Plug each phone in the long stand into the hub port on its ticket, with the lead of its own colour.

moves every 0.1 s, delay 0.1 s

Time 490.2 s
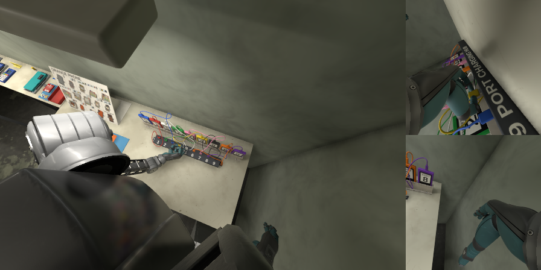C572 R557679197499600499581501559096t515488623i521606624m504606625r487607622e474618119 L464728308532522592406500533003t517466606i519441608m507455563r490457556e392632261

L496507500496496499500i505524483
L494507500495496500500t506477486
L494507500495497500500m500500499
L494507500498501500500
L493506499501505500500
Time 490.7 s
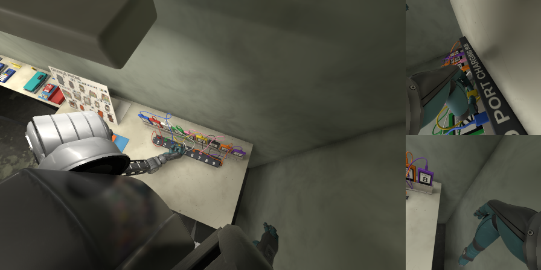C572 R557679197499600499581501559096t515488623i521606624m504606625r487607622e474618119 L463730308529527592404504529002t515465606i518441608m507455563r490457556e392633260

L494504499503507500500
L494505499502506501500
L495505499500503502500t505477485i506524482
L495505499498500502500
L495506499499496501500
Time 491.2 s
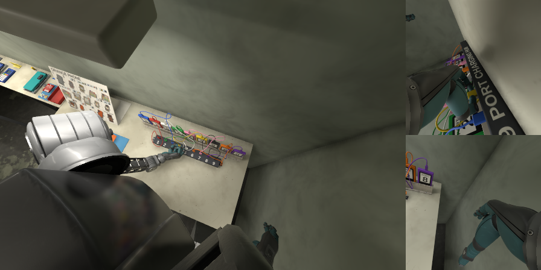C572 R557679197499600499581501559096t515488623i521606624m504606625r487607622e474618119 L463730308535525590407504536002t516465606i518441609m507455562r490457556e392633263

L495506498501494501500
L495506498502497501500
L495506498501501501500
hold
hold
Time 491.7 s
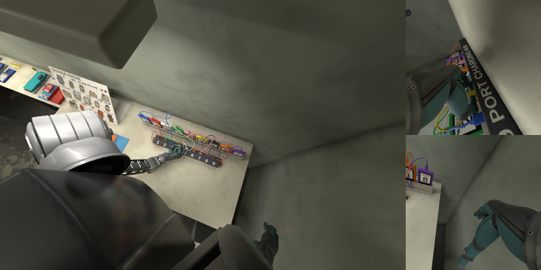C572 R557679197499600499581501559096t515488623i521606624m504606625r487607622e474618119 L463730309532523592405505532002t515465606i518441608m507455562r490457556e394634262

L495506498499500502500
L495506499497499503500
L495506499496498503500
L495506499499501502500
L495506498501505501500
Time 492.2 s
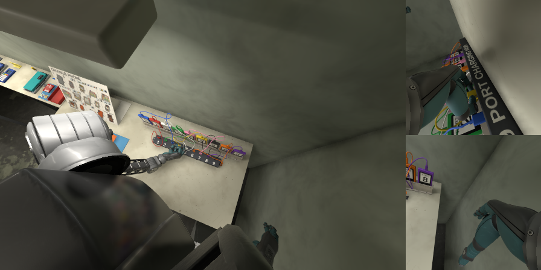C572 R557679197499600499581501559096t515488623i521606624m504606625r487607622e474618119 L463730309531526591405505531002t515465606i518441608m507455562r490457556e393633261

L495506498502503501500
L495506498500499502500
hold
hold
L499500500500500501500i506525483
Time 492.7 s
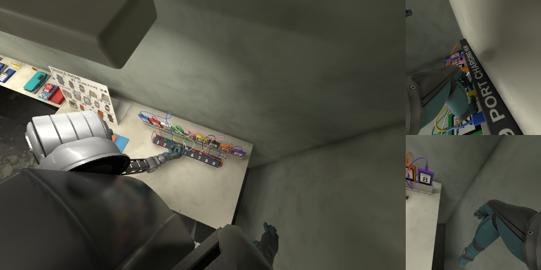C572 R557679197499600499581501559096t515488623i521606624m504606625r487607622e474618119 L463730309533525591406505533002t515465606i518441608m507455562r490457556e393633262

L499501502t504482490i504519488m500501503r500501502
L499501502t502494497i501506495m500502507r500501505
L499501502t501503501i500497499m499500508r500504508
L498499501t502504501i500496500m499499507r500502507
L498498499i500496500m500500503r500501505
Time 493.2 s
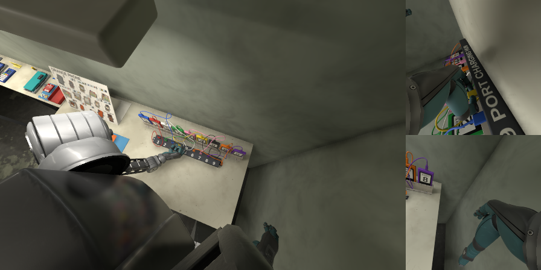C572 R557679197499600499581501559096t515488623i521606624m504606625r487607622e474618119 L463730309532525591406504533005t516467606i518438608m506456570r490460563e392633262

Lt502504500m500500502r500499503
L498500500i499500500m500500502
Lm500500503r500500501
Lt500503501i500501500m500500502
L498500501
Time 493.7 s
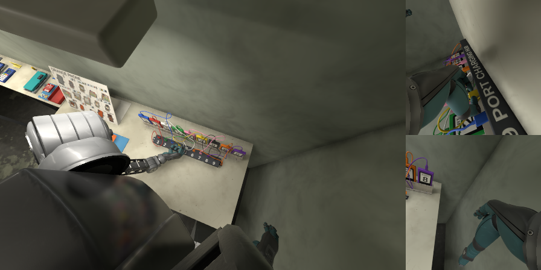C572 R557679197499600499581501559096t515488623i521606624m504606625r487607622e474618119 L463729308532525591405504532007t518469605i518436608m506456574r490460566e392632261

L497499498
L496496493500500501500
L495489485501499501500t499501501
L494482477502497501500t499499500
L493472471505493503500e485480468
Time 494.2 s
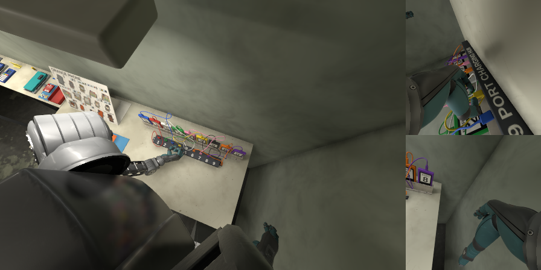C572 R557679197499600499581501559096t515488623i521606624m504606625r487607622e474618119 L461725303530524592405502531009t518471607i518437608m506456574r490460566e388629256

L494463468508489505500t499505500i499494500e484477466
L498457467509487505500i499493500e486475468
L501454468510486505500t500505500e489477472
L506454469510485506500e495482474
L511457471510485506500e501489477
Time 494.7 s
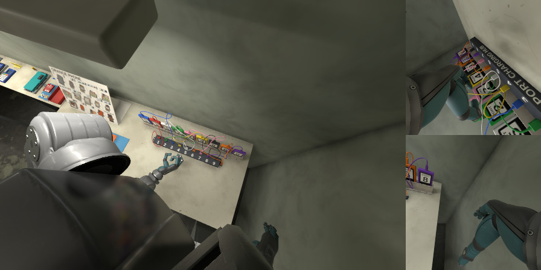C572 R557679197499600499581502559096t515488623i521606624m504606625r487607622e474618119 L459703287506512599401490507018t517476607i517430608m506456574r490460566e382617240

L516466475510487505500e508498482
L518477481509489505500e513506489
L516487487506492504500e514510494
L512494492504494502500e511509497
L506499496e506507501
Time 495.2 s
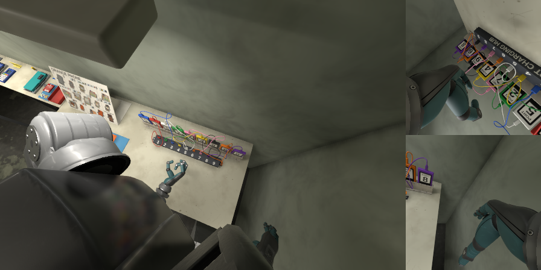C572 R557679197499600499581501559096t515488623i521606624m504606625r487607622e474618119 L466691278487500599402483487018t517476607i517430608m506456574r490460566e387619234

L503500499e502505505
Le500502505
hold
hold
hold
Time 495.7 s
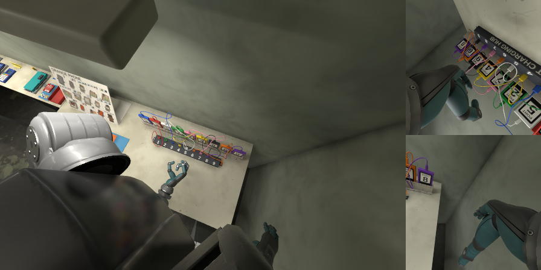C572 R557679197499600499581501559096t515488623i521606624m504606625r487607622e474618119 L466691278486499599402483486018t517476607i517430608m506456574r490460566e387620236

hold
hold
hold
hold
hold
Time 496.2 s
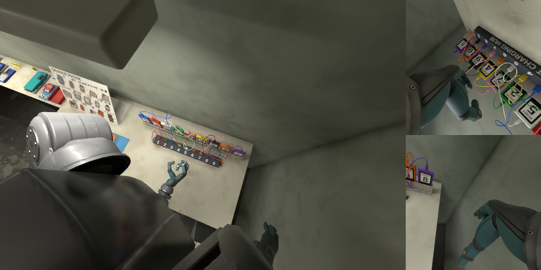C572 R557679197499600499581501559096t515488623i521606624m504606625r487607622e474618119 L466691278486499599402483486018t517476607i517430608m506456574r490460566e387620236

done
